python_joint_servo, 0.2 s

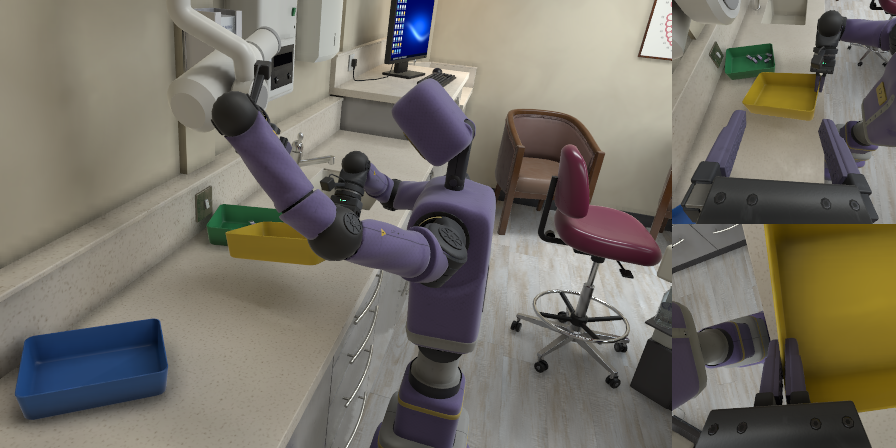R joints 61 43 -40 131 -85 90 -2, 278 -38 173, 0 58 -81, 99 -14 -10, 3. L joints 124 53 -69 56 -38 104 -53, 354 205 444, 12 -87 -47, -99 -6 -15, 68. Torso joints 398. Camera -19 1034 713, 25 -88 -41, -95 -31 8
right.servo_j([1.062, 0.754, -0.693, 2.283, -1.480, 1.563, -0.030])
right.gripper.move(0.003)
left.servo_j([2.166, 0.925, -1.200, 0.981, -0.655, 1.817, -0.923])
left.gripper.move(0.068)
torso.move(0.398)

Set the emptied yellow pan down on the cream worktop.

right.servo_j([1.096, 0.645, -0.859, 2.350, -1.684, 1.615, 0.004])
right.gripper.move(0.000)
